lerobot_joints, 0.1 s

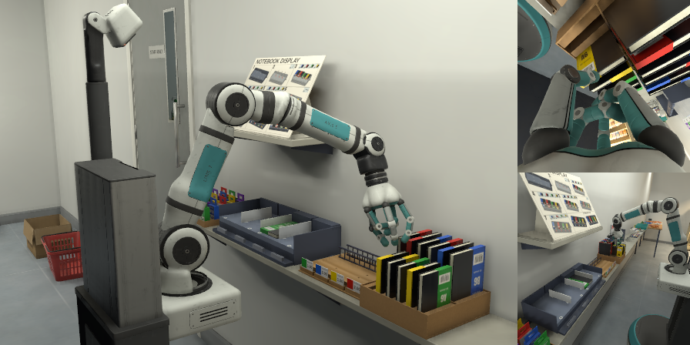R joints 12 16 98 -24 63 89, 570 -199 191, 0 -38 -93, 0 -93 38, 41, tips 0 -24 147, -14 4 117, 18 25 146, -17 25 147, 20 7 91. Torso joints 559. Base. Camera -464 -1158 637, 53 82 -19, 84 -55 -2
{"j1.pos": 11.7, "j2.pos": 15.8, "j3.pos": 98.4, "j4.pos": -24.3, "j5.pos": 63.1, "j6.pos": 88.8, "grip.pos": 26, "thumb_x.pos": 0.0, "thumb_y.pos": -24.3, "thumb_z.pos": 146.6, "index_x.pos": -13.9, "index_y.pos": 4.2, "index_z.pos": 117.4, "middle_x.pos": 17.8, "middle_y.pos": 24.8, "middle_z.pos": 146.4, "ring_x.pos": -17.4, "ring_y.pos": 25.2, "ring_z.pos": 146.6, "little_x.pos": 20.0, "little_y.pos": 7.1, "little_z.pos": 91.2, "t1.pos": 559.4, "forward.pos": 0.0, "left.pos": 0.0, "turn_left.pos": 0.0}

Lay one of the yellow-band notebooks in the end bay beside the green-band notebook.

{"j1.pos": 11.7, "j2.pos": 16.7, "j3.pos": 99.7, "j4.pos": -24.7, "j5.pos": 61.2, "j6.pos": 89.8, "grip.pos": 26, "thumb_x.pos": 0.0, "thumb_y.pos": -23.9, "thumb_z.pos": 146.3, "index_x.pos": -16.8, "index_y.pos": 6.0, "index_z.pos": 112.5, "middle_x.pos": 17.9, "middle_y.pos": 24.8, "middle_z.pos": 146.4, "ring_x.pos": -17.4, "ring_y.pos": 25.1, "ring_z.pos": 146.7, "little_x.pos": 20.2, "little_y.pos": 6.6, "little_z.pos": 93.7, "t1.pos": 559.4, "forward.pos": 0.0, "left.pos": 0.0, "turn_left.pos": 0.0}
